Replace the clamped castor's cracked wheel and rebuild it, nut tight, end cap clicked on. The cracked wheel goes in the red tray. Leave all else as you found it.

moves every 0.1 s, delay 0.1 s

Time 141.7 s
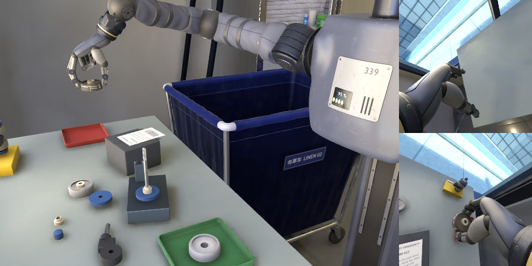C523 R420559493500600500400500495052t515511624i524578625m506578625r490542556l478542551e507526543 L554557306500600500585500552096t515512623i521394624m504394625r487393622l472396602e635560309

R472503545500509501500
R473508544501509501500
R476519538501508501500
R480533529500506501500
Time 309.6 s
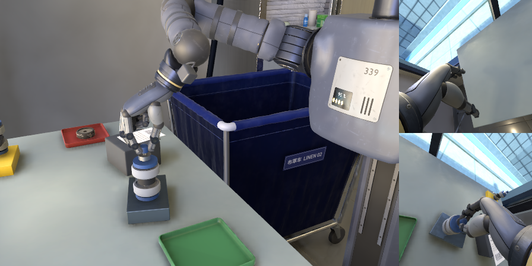C523 R469574416500600500401500487009t515534625i524557626m506559625r490540561l479540555e485512500 L554557306500600500585500552096t515512623i521394624m504394625r487393622l472396602e635561309

Rr500501497l500500498
hold
R500498500t501509497i499496498m500496498r500500499
R500499500t499500500i500499500m500499500r500499501l500500501
R500498500t500499500i500502500m500502500e501496500
R500494500t500498500i500503500m500503500r500500501
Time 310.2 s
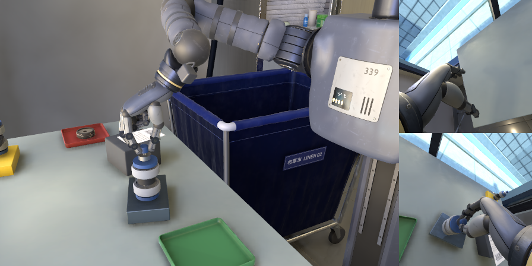C523 R469574416500600500401500487012t514532625i524558626m506560625r490540559l479540553e485512499 L554557306500600500585500552096t515512623i521394624m504394625r487393622l472396602e635561309

R501488500t500497500i500504500m500504500
R501481500t501493499i500509500m500508500r500500502l500500502
R504475504t501486499i500516500m500515500r500500503l501499502
R512469509t500480500i500521500m500521500r500500504l501498503
